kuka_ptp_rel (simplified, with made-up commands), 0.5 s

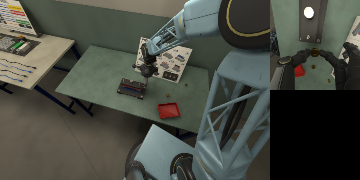R joints -39 24 10 116 -6 39 34, 445 422 159, 0 1 -100, 95 33 0, 23, tips 0 -25 176, 30 94 176, 0 22 178, -30 96 176. Torso joints 486. Camera -3 239 822, 43 27 -86, 53 -85 0

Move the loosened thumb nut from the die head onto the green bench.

PTP_REL {A1 4.49, A2 6.46, A3 -3.02, A4 5.04, A5 -1.17, A6 -11.64, A7 -2.46}
GRIP(8.2)
